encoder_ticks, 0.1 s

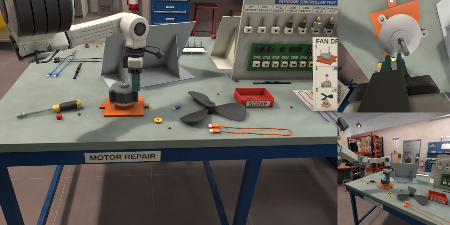R joints -41 61 84 93 -61 -97 -147, 794 -80 987, 0 0 -100, 99 16 0, 19. Torso joints 566. Base. Camera -211 -298 1479, 86 8 -51, 11 -99 4
1577,2741,3003,3108,1353,949,371,19,566,0,0,2048

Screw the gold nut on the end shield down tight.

1577,2743,3006,3107,1351,952,393,0,566,0,0,2048
